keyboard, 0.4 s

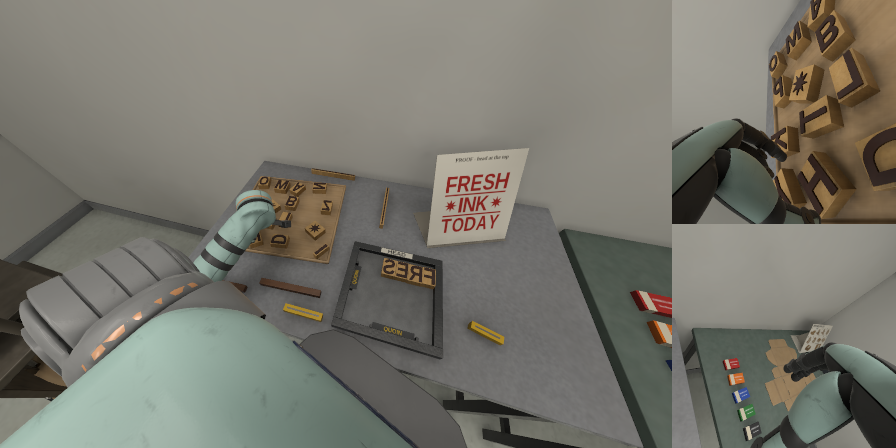R 474 13 64, 0 100 0, 97 0 25, 81, tips 13 -10 103, 18 89 104, 3 90 105. L -265 535 402, -32 94 -12, 37 0 -93, 38, tips 12 -5 104, 13 -73 105, 5 -37 62. Base. Head 35 50. Camera 1473, -2 78 62, 100 2 0

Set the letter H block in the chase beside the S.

L> d1 f17 s1 k1 x1
